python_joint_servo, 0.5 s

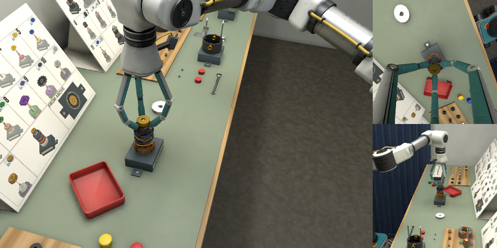R joints 111 35 -87 100 103 -98 -57, 619 -117 124, 0 0 -100, -54 84 0, 31, tips 0 -22 198, 19 10 199, -19 11 199. Torso joints 251. Base. Camera 377 392 643, 19 -70 -68, -95 -31 5
arm.servo_j([1.939, 0.609, -1.523, 1.744, 1.791, -1.714, -0.991])
arm.gripper.move(0.031)
arm.move_thumb(0.000, -0.022, 0.198)
arm.move_index(0.019, 0.010, 0.199)
arm.move_middle(-0.019, 0.011, 0.199)
torso.move(0.251)
base.move(0.000, 0.000, 0.000)

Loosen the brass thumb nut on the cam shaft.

arm.servo_j([1.997, 0.603, -1.605, 1.737, 1.831, -1.664, 0.200])
arm.gripper.move(0.035)
arm.move_thumb(0.000, -0.023, 0.199)
arm.move_index(0.021, 0.012, 0.199)
arm.move_middle(-0.021, 0.012, 0.199)
torso.move(0.252)
